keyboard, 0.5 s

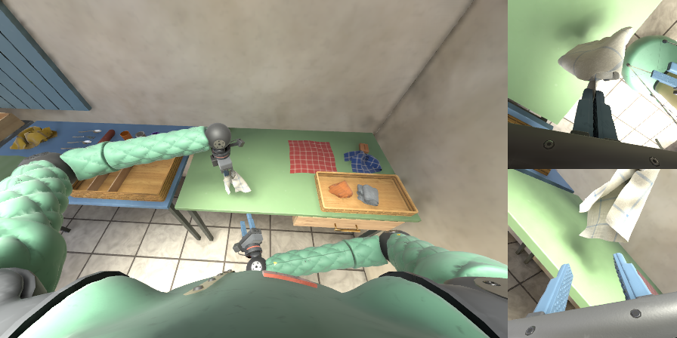R -36 756 286, -25 13 96, 49 -84 24, 53. L -121 596 438, 0 100 0, 37 0 -93, 2. Base. Head 0 52. Camera 1667, 0 79 61, 100 0 0

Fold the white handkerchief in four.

R> a16 r4 w10 k4 e1 j18 L> x2
